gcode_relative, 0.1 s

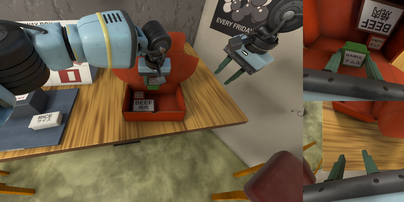R 571 -255 183, 18 19 -97, 83 49 25, 41. L 624 -8 107, 25 2 -97, 0 100 2, 51. Base. Head 0 50. Camera 226 0 457, 64 0 -77, 0 -100 0

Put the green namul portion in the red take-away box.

T2 G91 G1 X-0.4 Y0.0 Z-6.1 A0.0 B0.0 C0.0 S48.7
